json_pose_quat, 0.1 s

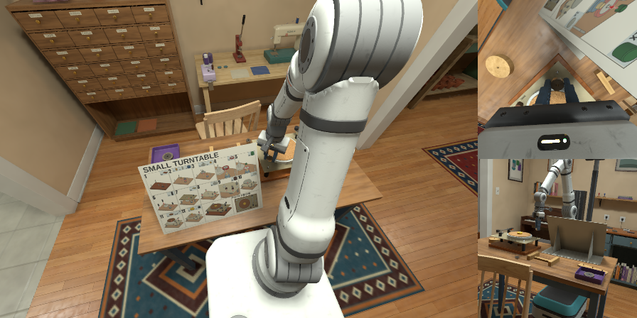R 439 -80 962, 1 0 -100, 58 81 0, 25. Base. Head -11 51. Camera -2 136 1546, 61 -11 -78, -18 -98 0
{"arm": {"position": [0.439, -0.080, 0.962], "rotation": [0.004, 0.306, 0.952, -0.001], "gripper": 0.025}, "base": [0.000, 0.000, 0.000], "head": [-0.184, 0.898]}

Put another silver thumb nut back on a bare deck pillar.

{"arm": {"position": [0.438, -0.079, 0.952], "gripper": 0.000}}
